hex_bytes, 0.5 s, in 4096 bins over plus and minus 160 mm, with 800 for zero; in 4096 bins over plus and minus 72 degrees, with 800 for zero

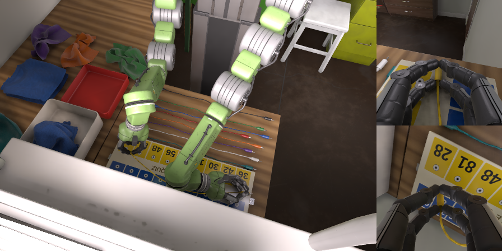R -187 817 360, -26 96 -9, 95 28 13, 0, tips 18 -5 147, 18 7 147, -18 11 147, -18 -7 147. L 205 874 218, 88 47 -7, -8 0 -100, 0, tips 18 6 147, 18 -8 147, -18 -12 148, -18 8 147. Base. Camera 942, 2 88 48, 100 -2 0

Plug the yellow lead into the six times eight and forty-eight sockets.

7F082F7F7800800800FFF8008008008008008008008008008008008008AB80B77B80B7D17C7FFF8007E77EC80081C7E28008097EC8007E57E1800800800
